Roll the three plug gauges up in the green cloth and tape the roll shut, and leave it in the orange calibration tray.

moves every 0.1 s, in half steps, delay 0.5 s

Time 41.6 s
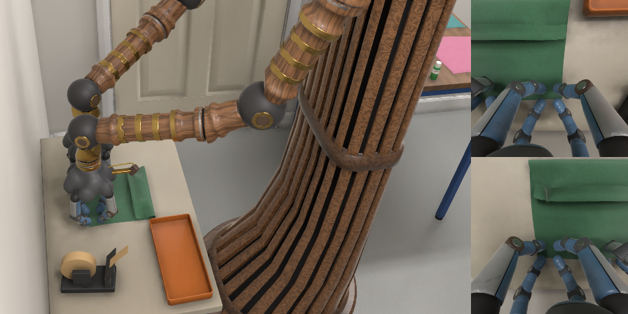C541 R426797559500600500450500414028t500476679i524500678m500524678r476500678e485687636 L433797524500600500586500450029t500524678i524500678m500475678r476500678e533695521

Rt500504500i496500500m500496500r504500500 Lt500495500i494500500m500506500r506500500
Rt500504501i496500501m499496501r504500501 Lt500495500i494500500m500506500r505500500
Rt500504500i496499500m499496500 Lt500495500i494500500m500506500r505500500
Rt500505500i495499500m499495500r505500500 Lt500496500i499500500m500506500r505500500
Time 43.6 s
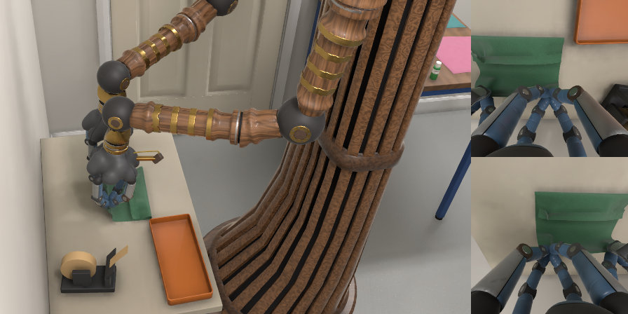C541 R436784562484599495450488414003t500490679i512500679m500512679r488502679e508696648 L445784528485599496586511450003t500511678i512500678m499488678r488499678e558701518

hold
hold
Rt500501499
Ri498500499
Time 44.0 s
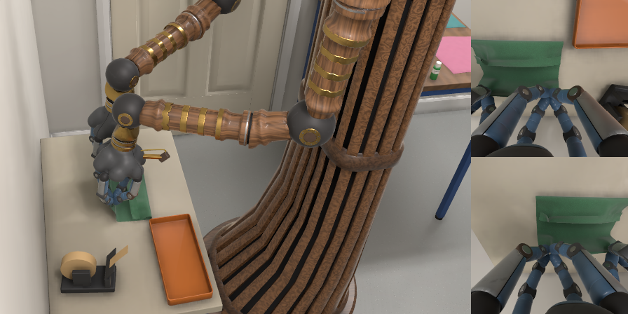C541 R437783563483599495451488414004t500489679i513499679m500513679r487501679e509696649 L446783528483598495585512449003t500511678i512500678m499488678r488499678e561701517

Rr502499499
R507498502500500503500e498498507 L507498502500500503500
R525496505499500508500e493492536 L525498505499500508500
R543496511497500513500e496488558 L544498510497500513500
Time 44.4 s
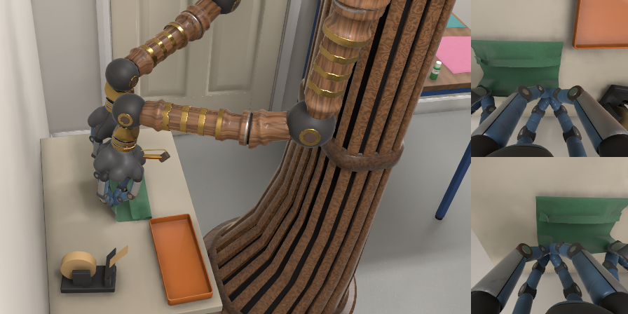C541 R437783563484599495451488414005t500489679i513500679m500513679r487501680e509696649 L446783528483599495585512449003t500511678i512500678m499488678r488499678e561701517

R560498516495500517500e506486565 L561498515495500517500
R570502520495500519500 L569500518495500519500
R572508519495500517500 L572508519494500518500
R568514517496500511500 L567514515494500515500e573490469
R560522513498500510500 L560520513497500513500
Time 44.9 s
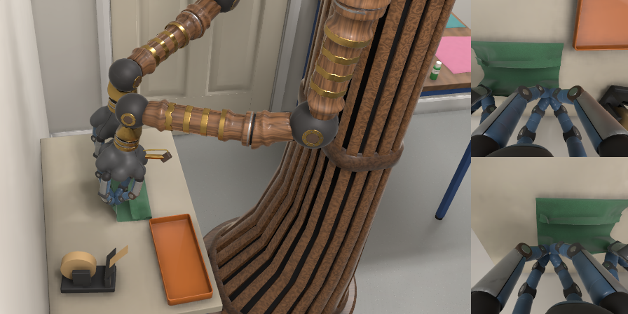C541 R440783563479598495451485414005t500488679i513500679m500513679r487501680e508694657 L449783529480598495585515449003t500511678i512500678m499488677r488499678e568701515

R554526513499500508500 L554526513499500508500
R554526513499500506500 L554528513499500508500
R551526515498500504500 L553528514499500508500
R540526511498500504500e482492510 L542526510499500506500
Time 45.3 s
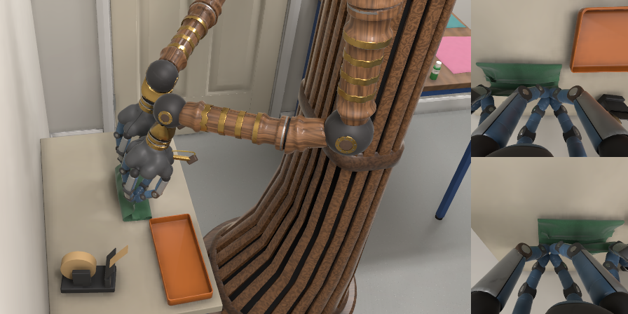C541 R455783567466594491454475415005t500488679i513500679m500513679r487501680e511691670 L464784533468594491582523448003t500511678i512500678m499488677r488499678e587700509

R526524507e462488500 L526524507
R513516503e469492497 L514516501
L506506501
hold
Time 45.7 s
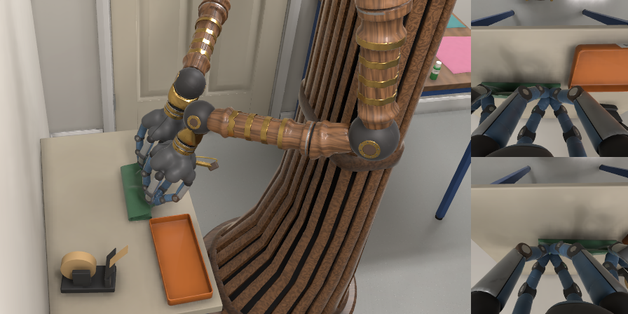C541 R466789570461591490455471415005t500488679i513500679m500513679r487501680e512690674 L475789535461591490581529448003t500511678i512500678m499488677r488499678e597697505

R503498500
hold
hold
hold
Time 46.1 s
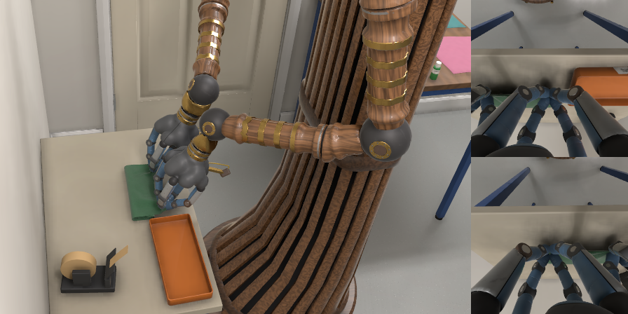C541 R471793571459591489456470415005t500488679i513500679m500513679r487501680e507688674 L480793537459591489580530448003t500511678i512500678m499488677r488499678e599697505

hold
hold
Ri499500500m500499500 Lt500494496i490500494m501509495r511501494
Rt500497500i503500500m500503500r498499499 Lt500500499i497500497m501502498r504501497
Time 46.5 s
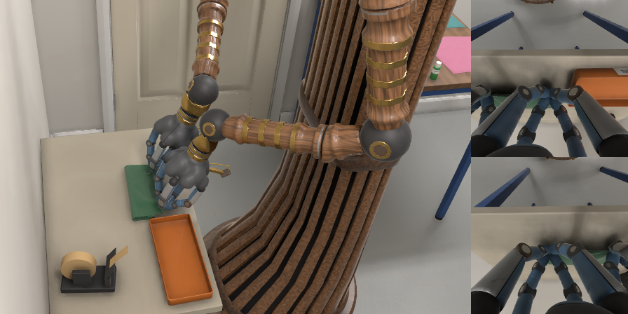C541 R471793571459591489456470415005t500488679i513500679m500513679r487501680e507688674 L480793537459591490580530448003t500511678i512500678m499488677r488499678e599697505

Rt500492500i507500499m500508500r492499499 Lt500508500i506500499m501493500r494501499
Rt500490500i509500500m500509500r490499500 Lt500511501i510499501m501489502r490501501
Ri507500500 Lt500511501i510499501m500489502r490501501
Lt500505501i507500502m500494502
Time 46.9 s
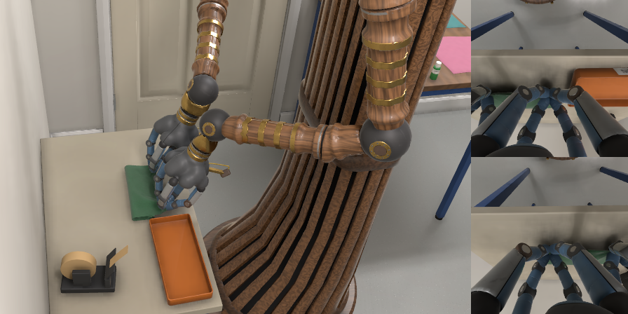C541 R471793571459591489456470415005t500488679i513500679m500513679r487501680e507688674 L480793537459591490580530448003t500511678i512500678m499488677r488499678e599697505

Lm500498500r498500500
Ri501500500 Li501500500
R503494500t500498500i503500500m500503500r498500500 L503490500499500498500t500501500i502500500m500498500r498500500
R506478501501500494500 L506470501501500492500
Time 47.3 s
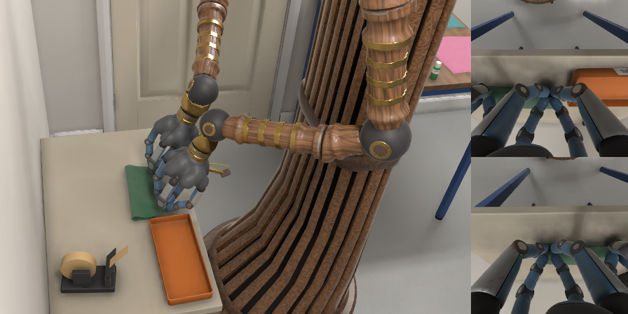C541 R471793571459591489456470415021t500480679i520500679m500520679r480500679e507688674 L480793537459591490580530448020t500520678i519500678m500481678r481500678e599697505

R504464499504500489500t500498500i502500500 L509452492504500486500
R497458497506500485500 L517442468505500481500t500501500
R487458487505500481500t500496500i504500500m500504500r496500500 L524440444505500478500
R471462474507500477500t500491500i509500500m500509500r490500499 L529442428506500479500
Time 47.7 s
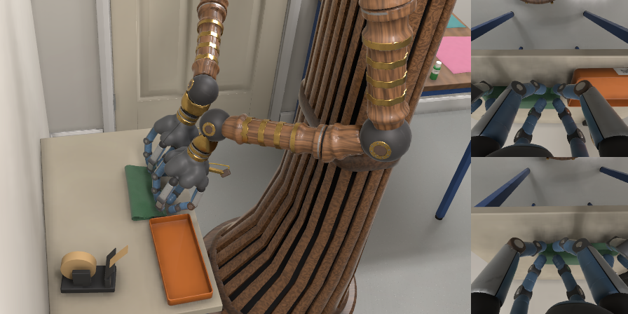C541 R471793571459591489456470415025t500478679i522500679m500522679r477500679e507688674 L480793536460591489580530448026t500523679i523500679m500477679r477500678e599697505

R461472459506500479500t500497500i503500500m500503500r496500500 L531446418506500479500
R464488447504500486500t500494500i506500500m500506500r493500500 L530448413505500478500
R469500443502500493500t500491500i509500500m500509500r491500500e513526427 L528446415505500478500
R470506442500500497500 L530446416505500478500
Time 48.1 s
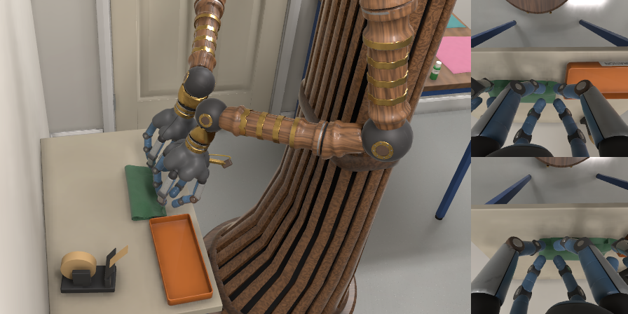C541 R471786571468594492453476415030t500475679i525500679m500525679r475500679e504687675 L483783532470595492583522449029t500524679i525500679m500476679r475500679e601696504

R471506446 L529450425504500479500
R476504452500500500500 L522460438503500482500
R482504466 L516472459503500487500
R492502484 L508486481
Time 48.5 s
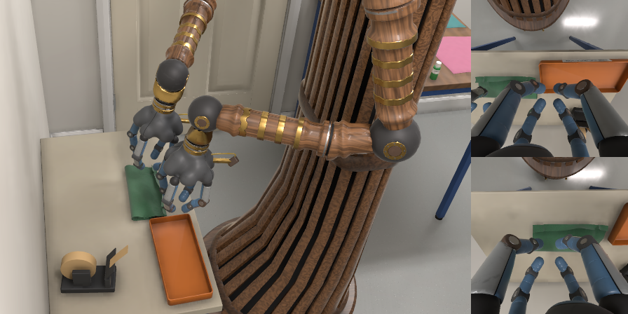C541 R463781561481598495451486414045t500467679i532500678m500532679r468500679e504692661 L490771515485599496586511449030t500525679i525500679m500475679r475500679e603695503

hold
R501498502498500501500
L503500503499500498500
hold
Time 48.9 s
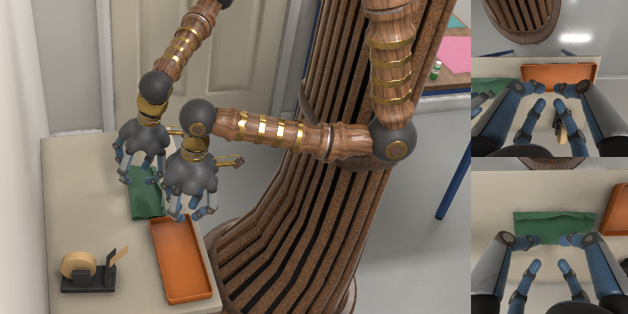C541 R458783550484599496451488414059t500460679i539500679m500539679r461500679e506695648 L495762500498600500586502449030t500525679i525500679m500475679r475500679e601696504

R501498502 Lt500502501i503500501m500497501r497500502
L502498499t500519506i517500506m500481506r483500506
Lt500545508i567500506m500451508r437500507
Lt500565502i604500486m500431501r398500487
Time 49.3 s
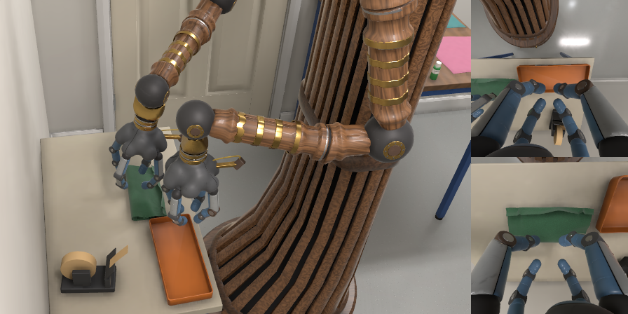C541 R457783549483599496451488414059t500460679i539500679m500539679r461500679e506695647 L496761499500600500586501450030t500525679i525500679m500475679r475500679e600696504

Lt500559495i596500472m500436493r404500473
Lt500539492
Lt500518494
Li508500494r491500493
